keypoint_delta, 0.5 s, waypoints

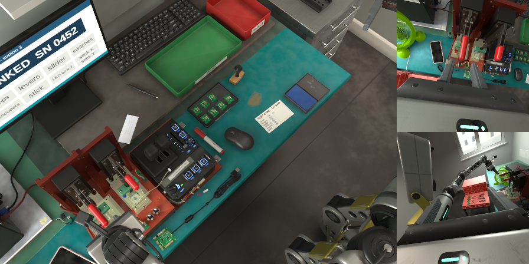R 408 624 515, -53 10 -84, -83 14 54, 110. L -204 869 167, -37 85 39, 73 0 69, 37. Camera 1997, 0 91 42, 100 0 0

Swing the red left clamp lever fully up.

R500500500 L478550522499500500499500500
